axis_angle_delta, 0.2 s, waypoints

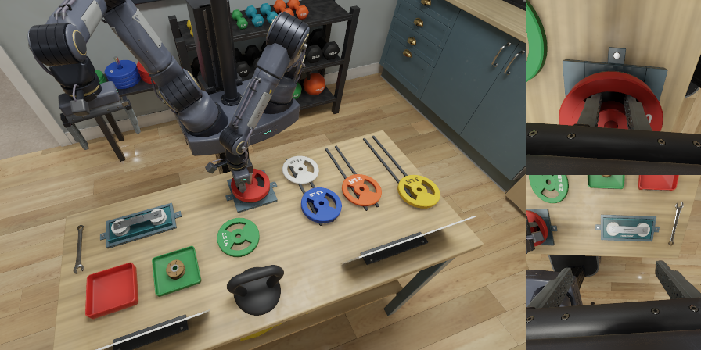R 320 -420 393, 0 0 -100, 0 -100 0, 110. L 346 -126 43, 0 0 -100, -99 12 0, 30. Base. Camera 959 -308 874, -58 25 -77, 43 90 -3

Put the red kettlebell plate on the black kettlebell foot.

right position: 0.0 0.0 0.0; rotation: -0.50 0.86 -0.08 0.1
left position: 0.0 0.1 0.0; rotation: 0.21 0.92 -0.34 0.2; gripper: 1.8
base: 0.0 0.0 0.0
